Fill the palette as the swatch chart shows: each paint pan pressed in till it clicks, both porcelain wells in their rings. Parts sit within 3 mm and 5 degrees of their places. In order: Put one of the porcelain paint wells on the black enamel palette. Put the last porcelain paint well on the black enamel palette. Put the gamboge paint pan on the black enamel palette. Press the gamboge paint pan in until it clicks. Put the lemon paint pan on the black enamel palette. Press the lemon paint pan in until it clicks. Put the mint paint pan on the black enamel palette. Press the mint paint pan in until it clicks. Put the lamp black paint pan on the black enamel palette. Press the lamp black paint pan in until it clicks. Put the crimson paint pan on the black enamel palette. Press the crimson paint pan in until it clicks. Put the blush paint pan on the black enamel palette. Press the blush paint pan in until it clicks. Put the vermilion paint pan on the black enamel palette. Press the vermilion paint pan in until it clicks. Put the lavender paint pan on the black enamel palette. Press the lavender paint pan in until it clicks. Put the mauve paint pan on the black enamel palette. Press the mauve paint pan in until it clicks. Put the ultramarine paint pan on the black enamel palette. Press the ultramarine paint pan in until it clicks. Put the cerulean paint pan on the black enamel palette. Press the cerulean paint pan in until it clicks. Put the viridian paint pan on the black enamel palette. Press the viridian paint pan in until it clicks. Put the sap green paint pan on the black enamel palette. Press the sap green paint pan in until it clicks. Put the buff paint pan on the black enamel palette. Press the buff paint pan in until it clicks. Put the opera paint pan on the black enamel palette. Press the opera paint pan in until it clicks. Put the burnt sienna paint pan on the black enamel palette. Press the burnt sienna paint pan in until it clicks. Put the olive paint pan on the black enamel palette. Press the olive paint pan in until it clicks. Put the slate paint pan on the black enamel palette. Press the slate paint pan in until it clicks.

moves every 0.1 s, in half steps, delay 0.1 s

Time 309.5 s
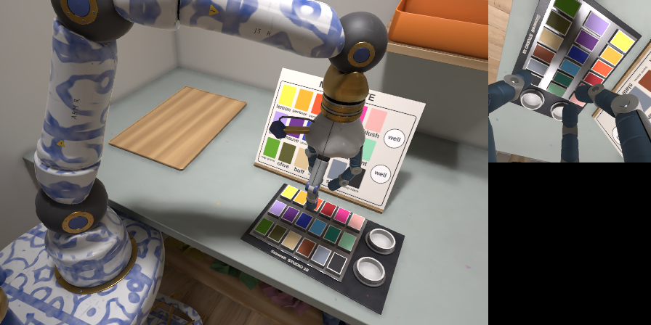C540 R540600352503600502555497584039t500448647i513508647m487508646e457530354

R485458508496500505500
R493480504
hold
hold
hold
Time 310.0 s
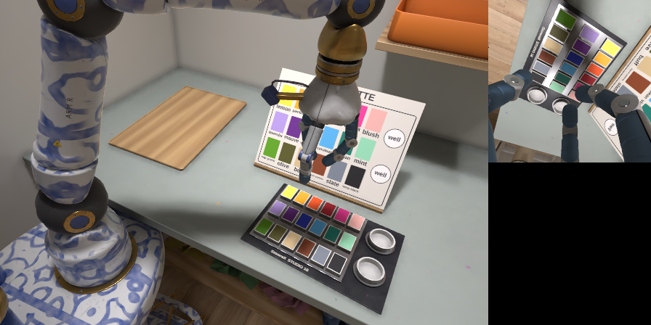C540 R536590353500600500555500584039t500448647i513508647m487508646e455529354

hold
hold
hold
hold
hold
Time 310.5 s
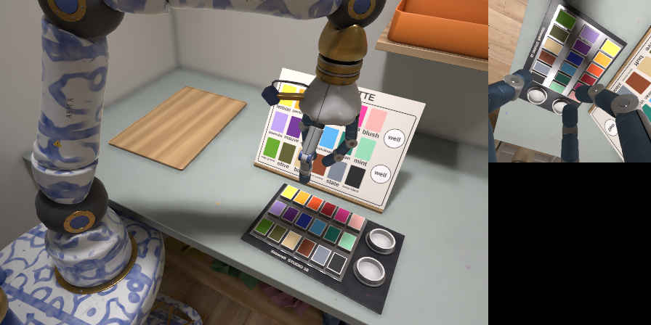C540 R536590353500600500555500584039t500448647i513508647m487508646e455529354

hold
hold
hold
hold
hold
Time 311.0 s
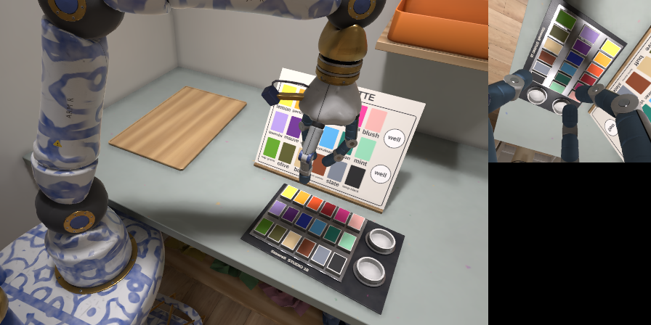C540 R536590353500600500555500584039t500448647i513508647m487508646e455529354

done
